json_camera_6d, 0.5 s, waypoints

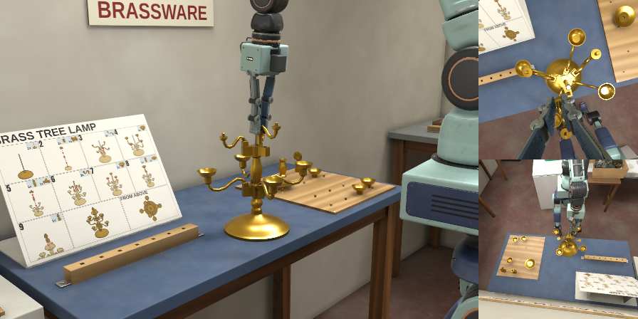R 46 -80 1191, -7 95 30, 69 -17 70, 13. Base. Camera 460, -1 -97 -23
{"arm": {"position": [0.046, -0.080, 1.191], "rotation": [-0.717, -0.256, 0.649, 0.694, -0.171, 0.699], "gripper": 0.013}, "base": [0.000, 0.000, 0.000]}

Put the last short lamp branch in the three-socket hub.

{"arm": {"position": [0.052, -0.080, 1.200], "rotation": [-0.712, -0.250, 0.656, 0.700, -0.174, 0.693], "gripper": 0.000}, "base": [0.000, 0.000, 0.000]}
